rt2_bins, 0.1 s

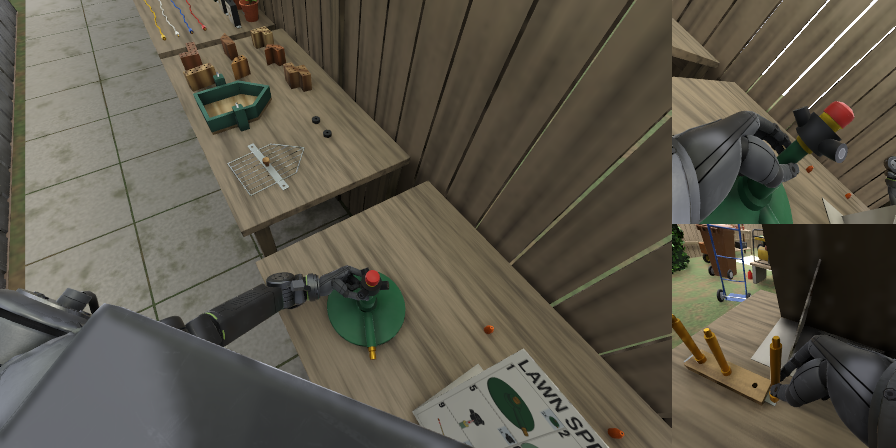R 174 -536 93, -23 -45 -86, -76 64 -13, 0, tips 13 29 104, 13 48 106, 5 37 56, -8 34 50, -18 33 45. L 390 39 99, -19 -98 -4, -98 19 -1, 16, tips 13 -25 104, 20 -54 105, 6 -54 105, -9 -35 47, -18 -35 43. Base. Camera 119 21 770, 52 19 -83, 33 -94 0

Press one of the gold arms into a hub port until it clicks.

0 143 143 128 131 119 126 255 128 128 128 128 128 128 128 128 128 128 128 128 128 128 128 128 128 128 128 128 128 252 128 128 128 128 128 128 128 128 128 128 128 128 128 128 128 128 128 128
